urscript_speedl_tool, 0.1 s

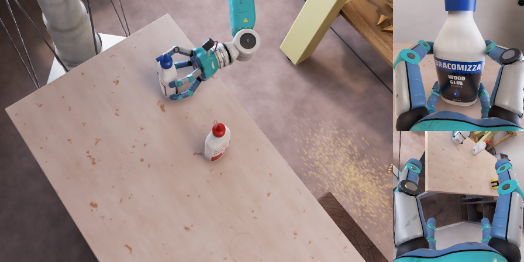R -581 893 526, 83 56 -4, 0 -8 -100, 126, tips 0 -73 123, 72 0 123, 0 72 123, -72 0 123. L -64 1137 572, -90 -1 -44, -29 -73 62, 88, tips 0 52 123, 48 0 123, 0 -50 123, -50 0 123. Camera 1209, 1 93 36, 100 -1 0

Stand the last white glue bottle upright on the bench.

speedl(in_tool([0.000, 0.000, 0.000, 0.00, 0.00, 0.00]), a=5) # right
rq_move(0) # right
set_thumb([0.000, 0.000, 0.000]) # right
set_index([0.000, 0.000, 0.000]) # right
set_middle([0.000, 0.000, 0.000]) # right
set_ring([0.000, 0.000, 0.000]) # right
speedl(in_tool([-0.014, -0.015, 0.000, 0.00, 0.00, 0.00]), a=5) # left
rq_move(107) # left
set_thumb([0.000, 0.000, 0.000]) # left
set_index([0.000, 0.000, 0.000]) # left
set_middle([0.000, 0.000, 0.000]) # left
set_ring([0.000, 0.000, 0.000]) # left
